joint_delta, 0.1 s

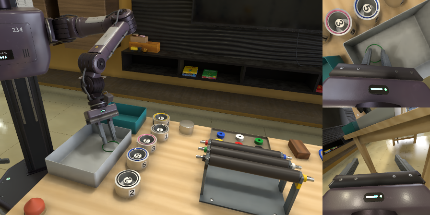R joints 7 58 -59 88 1 49 -135, 398 -144 664, 37 93 -7, 90 -38 -21, 110. L joints 107 46 -123 106 -54 -21 -27, 567 219 792, 48 5 -88, 10 -99 0, 27. Torso joints 605. Camera 1235 -18 1283, -73 51 -46, 55 83 4

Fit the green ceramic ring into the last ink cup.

L496500499497505498497500
